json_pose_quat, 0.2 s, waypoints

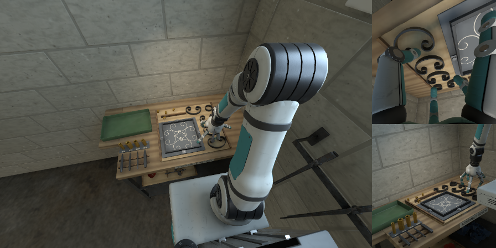R 474 -77 125, 28 -4 -96, 93 24 26, 97, tips 0 -56 147, 113 -37 129, 34 46 147, -34 46 147, -113 -37 129. Base. Camera 14 173 855, 59 -11 -80, -18 -98 0
{"arm": {"position": [0.474, -0.077, 0.125], "rotation": [0.123, 0.611, 0.779, 0.068], "gripper": 0.097, "thumb": [0.000, -0.056, 0.147], "index": [0.113, -0.037, 0.129], "middle": [0.034, 0.046, 0.147], "ring": [-0.034, 0.046, 0.147], "little": [-0.113, -0.037, 0.129]}, "base": [0.000, 0.000, 0.000]}

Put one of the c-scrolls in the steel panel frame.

{"arm": {"position": [0.440, -0.105, 0.096], "rotation": [0.060, 0.659, 0.749, 0.030]}}
